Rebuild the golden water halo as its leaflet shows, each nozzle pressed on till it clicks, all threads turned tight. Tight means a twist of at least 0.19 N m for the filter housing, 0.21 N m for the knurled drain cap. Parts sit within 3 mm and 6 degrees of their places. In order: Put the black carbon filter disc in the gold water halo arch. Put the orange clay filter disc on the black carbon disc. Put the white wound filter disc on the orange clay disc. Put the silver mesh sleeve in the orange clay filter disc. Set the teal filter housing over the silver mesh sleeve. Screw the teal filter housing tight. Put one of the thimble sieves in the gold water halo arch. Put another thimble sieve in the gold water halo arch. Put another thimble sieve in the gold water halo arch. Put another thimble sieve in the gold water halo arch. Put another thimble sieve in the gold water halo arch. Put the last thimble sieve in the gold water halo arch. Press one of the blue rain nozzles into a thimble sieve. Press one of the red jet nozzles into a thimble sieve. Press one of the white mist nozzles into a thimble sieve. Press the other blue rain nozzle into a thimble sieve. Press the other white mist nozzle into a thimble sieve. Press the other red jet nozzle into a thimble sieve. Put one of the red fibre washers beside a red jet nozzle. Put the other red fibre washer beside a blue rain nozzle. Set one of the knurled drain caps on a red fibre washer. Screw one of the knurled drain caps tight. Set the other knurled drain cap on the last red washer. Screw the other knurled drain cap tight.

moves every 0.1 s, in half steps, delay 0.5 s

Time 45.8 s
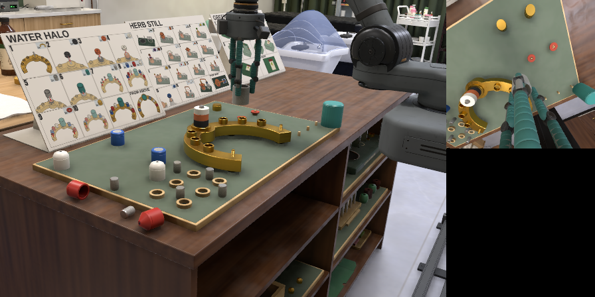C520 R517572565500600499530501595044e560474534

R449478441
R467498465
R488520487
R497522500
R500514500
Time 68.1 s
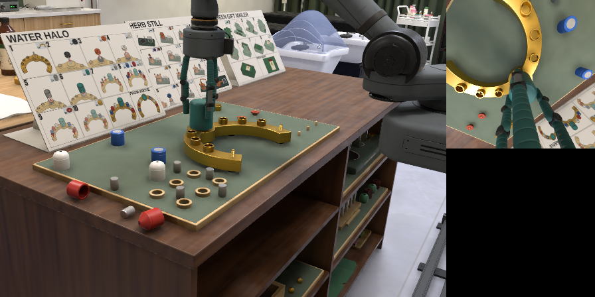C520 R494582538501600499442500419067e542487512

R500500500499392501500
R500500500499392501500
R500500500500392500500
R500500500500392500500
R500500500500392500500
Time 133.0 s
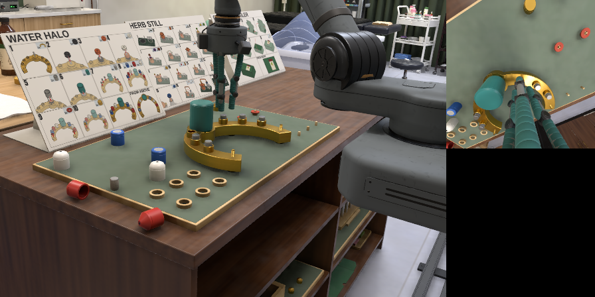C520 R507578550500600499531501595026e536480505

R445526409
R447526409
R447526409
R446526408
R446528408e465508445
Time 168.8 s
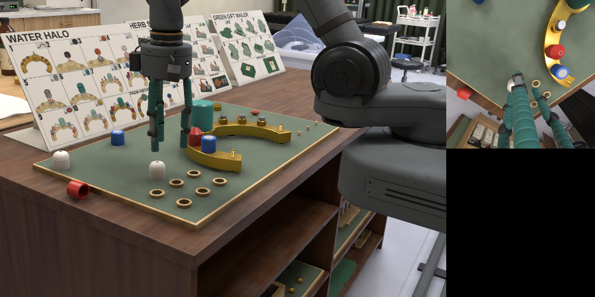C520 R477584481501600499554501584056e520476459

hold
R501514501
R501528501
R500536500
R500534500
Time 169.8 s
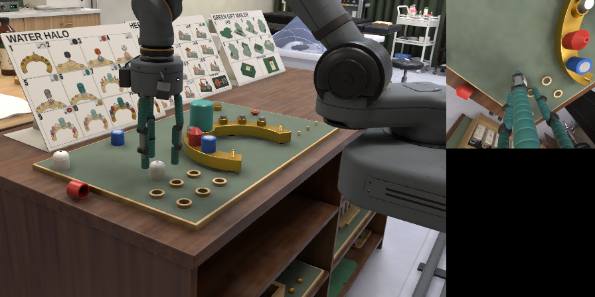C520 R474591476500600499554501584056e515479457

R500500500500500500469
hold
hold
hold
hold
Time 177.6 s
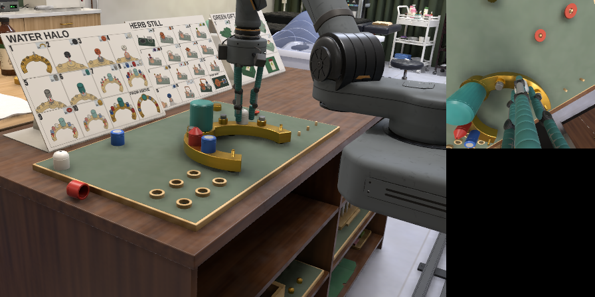C520 R520587553500600499546501589031e540482508

hold
R500490500
R500474500
R500456500
R500446500
R490436495500500500515
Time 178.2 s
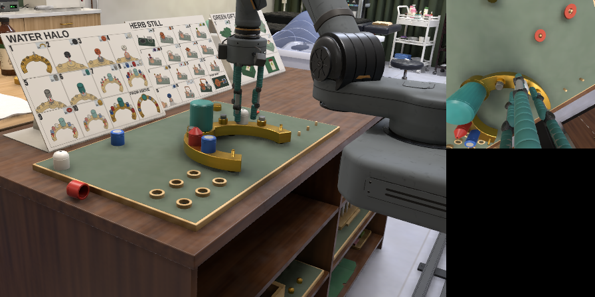C520 R520587553500600499546501589042e540482508

R473428489
R448440480
R419472469500500503500
R396498463
R391504460500500503500
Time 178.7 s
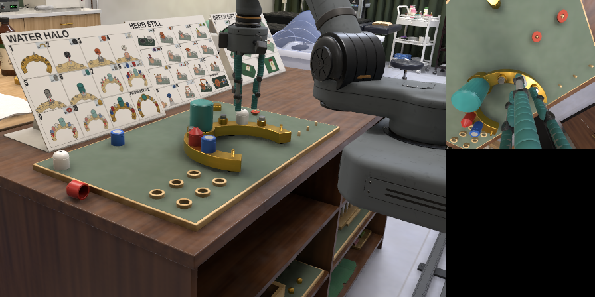C520 R520578553500600499546501589042e542478505

R394502460501500504500
R396502463503500506500
R396502463
R395502462501500504500
R395502462503500506500
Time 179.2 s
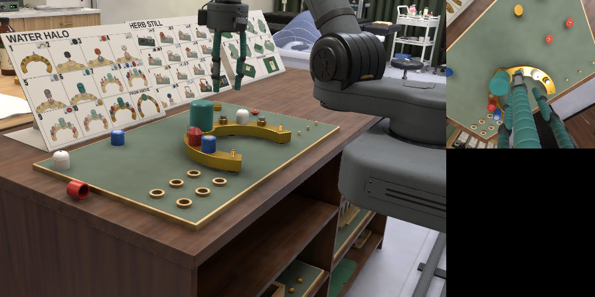C520 R503567547499600499546501589057e536477500

R396500463503500506500
R399504466503500506500
R409512470
R419520475501500504500
R437546480
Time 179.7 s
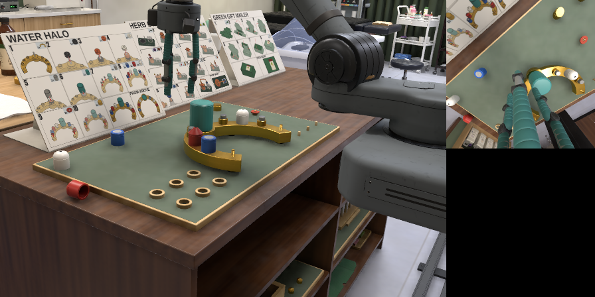C520 R477567537497600500546501589057e520485496

R455572487
R473572495
R489556500
R498534504
R501516504
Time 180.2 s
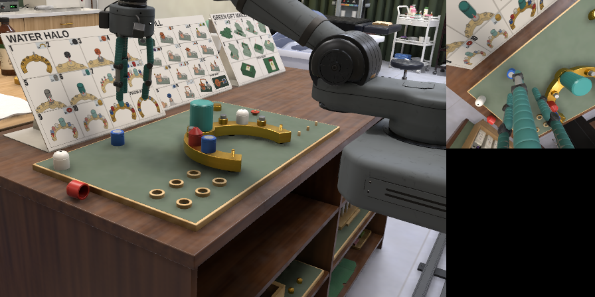C520 R448570526494600502547501588057e504503495

R500506503
hold
hold
R501516501
R503534503499500499500
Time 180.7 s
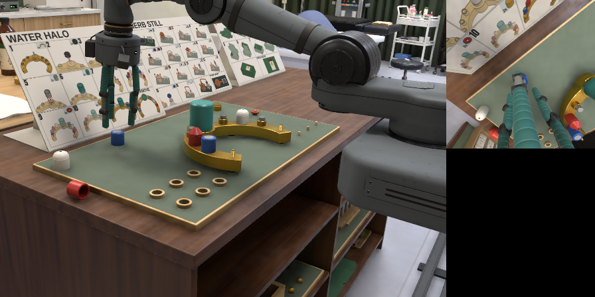C520 R443586524493600502547501588057e500512494

R503538503
R500530503499500499500
R500516500
hold
hold
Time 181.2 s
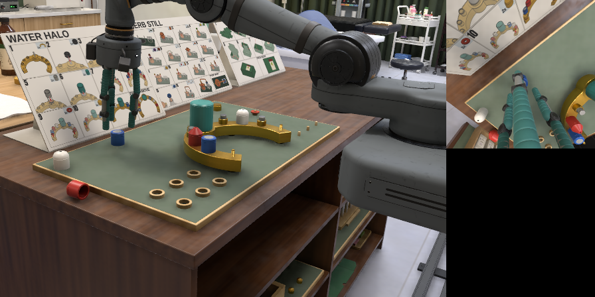C520 R443588524493600502547501588057e500511494

R500500500500500500471
hold
hold
hold
hold
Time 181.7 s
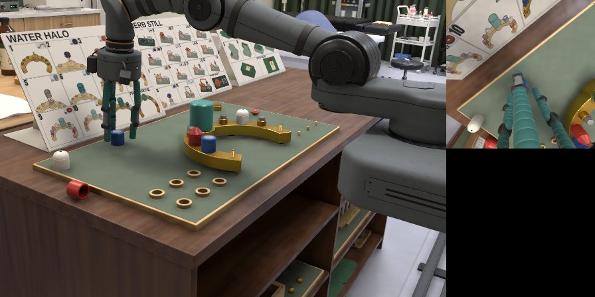C520 R443594525494600501547502588057e499515495

hold
hold
hold
R500502500500500500496
hold
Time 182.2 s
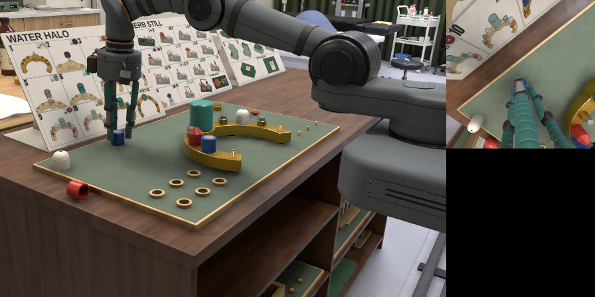C520 R443594525494600501547502588036e499515495

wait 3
R500482500
R500458500
R507430502500498500500
R517418506503494500500
R538432511504488499500e524432491
R559456519506480497500e539418483
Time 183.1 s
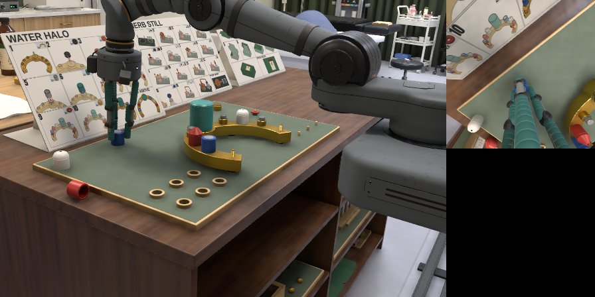C520 R443594525494600501547502588031e499515495

R572468520506476497500
R586468527507472496500
R597466532510468496500
R602468533510466496500
R601468531509466495500
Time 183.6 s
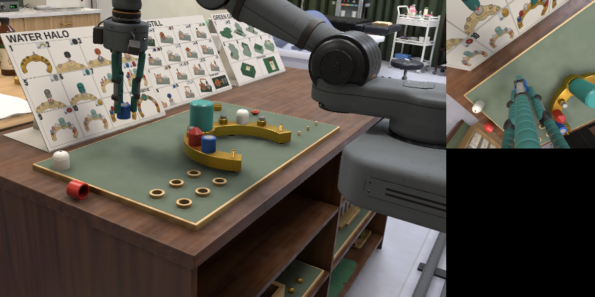C520 R448577527493600503540500592031e503505494

R601468534509466495500
R599468535509466495500
R601468537510466496500
R598476534510466496500
R591502530507468496500
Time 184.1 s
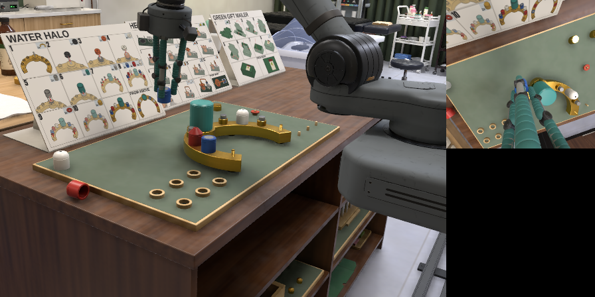C520 R470569534492599509515492598031e520482490

R574534526506476495500
R541564517503486497500
R514578506
R500564500
R499542499
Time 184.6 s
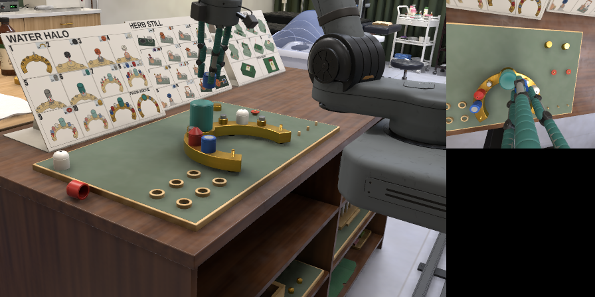C520 R500560545489598517479481596031e540470487

R500524500
R500514500
hold
hold
hold
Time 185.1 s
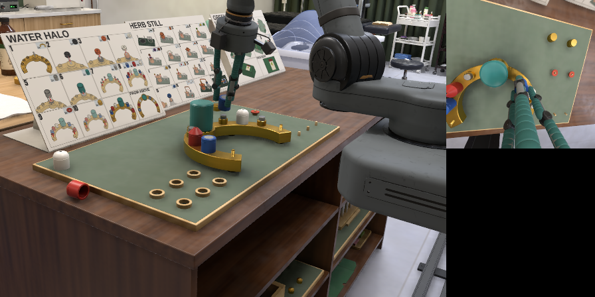C520 R508576547489598518470480593031e543471492

R500506500
R499512501
R499514501
R500512500
R500510500
R499506501
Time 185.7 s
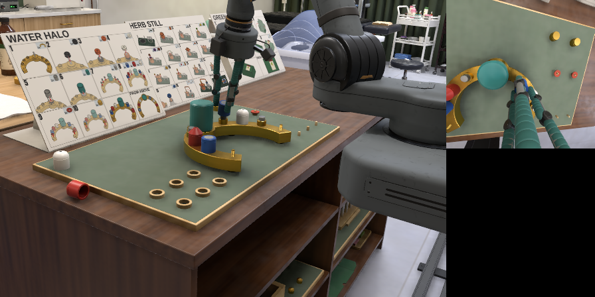C520 R508579547489598518471480593031e541472494

R498504504
R500502506
R500500506
R500502506
R500502506492500497500
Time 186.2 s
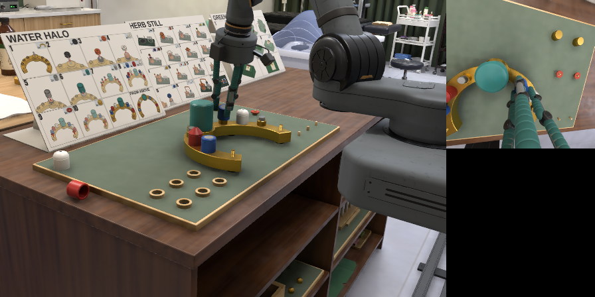C520 R508582548489598518471480593031e540473495

R498504507482500495500
R497506508476500495500
R498506507475500496500
R498504504484500498500
R500504503496500501500
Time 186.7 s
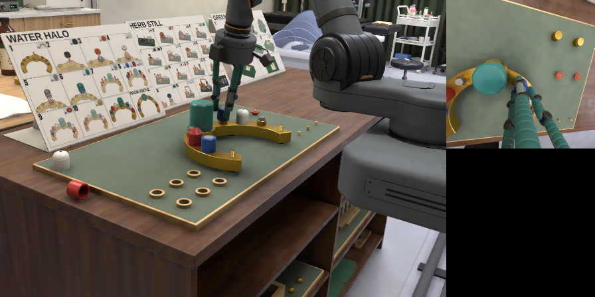C520 R507583549489598518471480593031e540474496

hold
hold
R499504501500500500511
hold
hold
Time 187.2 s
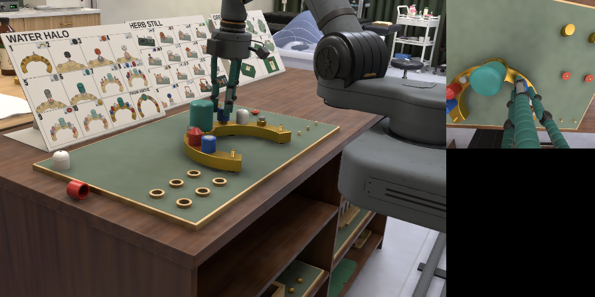C520 R507583550494600498470500595031e539480508

hold
hold
R500500500502500496500
R500502500500500492500
R499502499500500492500
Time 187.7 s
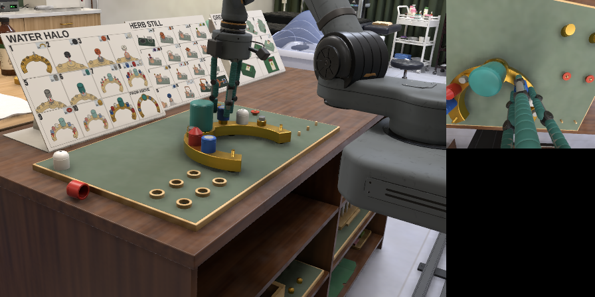C520 R507584550493600498470500595039e539480508

R499504499500500492500
hold
hold
hold
R501500501500500500483
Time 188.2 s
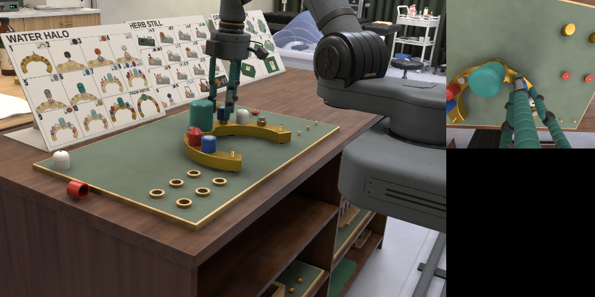C520 R507584550496600499470500595043e538480508

hold
hold
hold
hold
hold
R500500500500500500493
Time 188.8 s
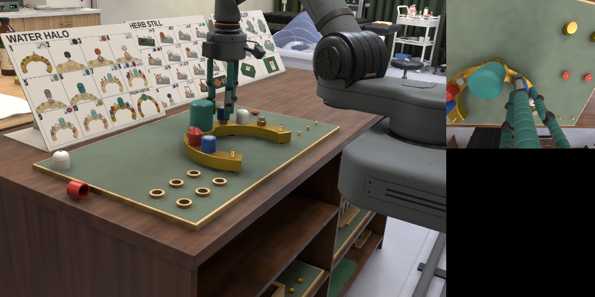C520 R507584550500600499470501595043e536481508

R500500500500500500504
R500504500
R500512500
R500518500
R500520500
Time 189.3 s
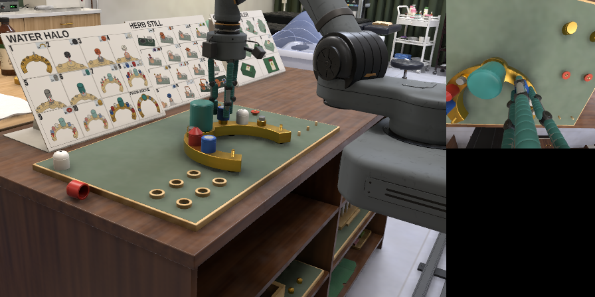C520 R507584550500600499470501595031e536481508

R500518500
R500520500
R500522500
R500516500
R500510500
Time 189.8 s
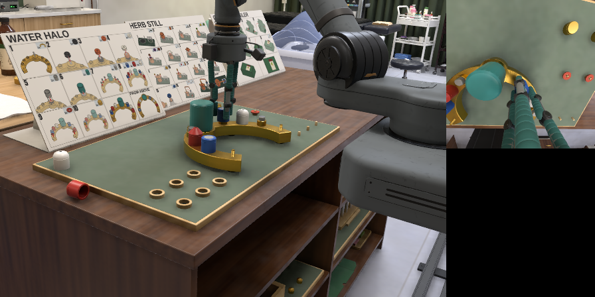C520 R507586550500600499470501595031e536482509

R499506501
R499502501
R500498500
hold
hold
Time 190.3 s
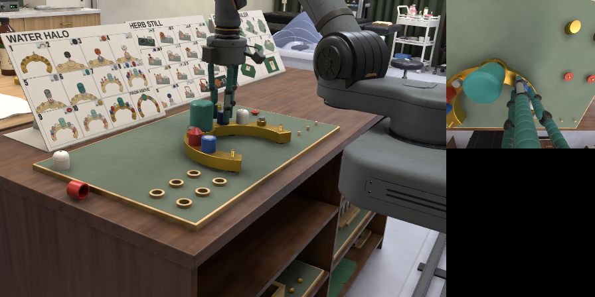C520 R507587550500600499470501595031e535483509

hold
hold
R500496500
hold
hold
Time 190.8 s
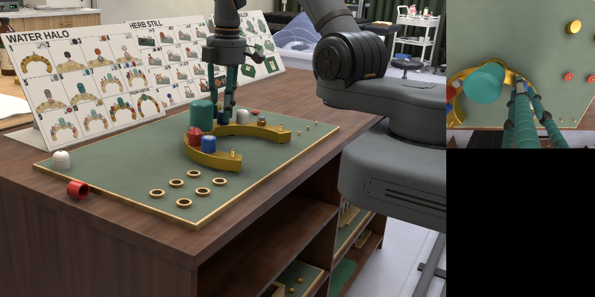C520 R507587550500600499470501595031e535482509

R500496500500500500511
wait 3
R499492499
R499474499
R501454499
R503440500
R489432494500500500515
